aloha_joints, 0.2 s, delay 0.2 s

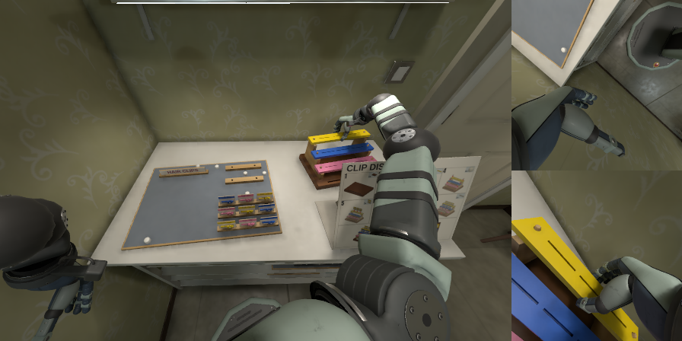R joints 120 56 23 34 29 -43 -70, 538 -655 150, 0 3 -100, 98 -20 -1, 40, tips 15 12 105, 18 64 106, 3 63 106, -11 76 102. L joints 162 23 41 133 70 -51 -32, 265 248 226, -71 44 -55, -62 0 79, 81, tips 13 10 103, 18 -89 104, 3 -90 105, -11 -90 102. Torso joints 713. Base. Head -26 47. Camera 126 -37 606, 61 -29 -73, -43 -90 0
[2.829, 0.408, 0.709, 2.326, 1.224, -0.888, -0.554, 1.00, 0.013, 0.010, 0.103, 0.018, -0.089, 0.104, 0.003, -0.090, 0.105, -0.011, -0.090, 0.102, 2.101, 0.986, 0.405, 0.601, 0.514, -0.746, -1.227, 0.49, 0.015, 0.012, 0.105, 0.018, 0.064, 0.106, 0.003, 0.063, 0.106, -0.011, 0.076, 0.102, 0.713, 0.000, 0.000, 0.000, -0.449, 0.821]

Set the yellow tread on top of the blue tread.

[2.829, 0.407, 0.709, 2.326, 1.224, -0.888, -0.554, 1.00, 0.013, 0.010, 0.103, 0.018, -0.089, 0.104, 0.003, -0.089, 0.105, -0.011, -0.090, 0.102, 2.088, 0.986, 0.409, 0.597, 0.504, -0.747, -1.221, 0.54, 0.015, 0.009, 0.105, 0.018, 0.066, 0.106, 0.003, 0.065, 0.106, -0.011, 0.078, 0.102, 0.713, 0.000, 0.000, 0.000, -0.449, 0.821]
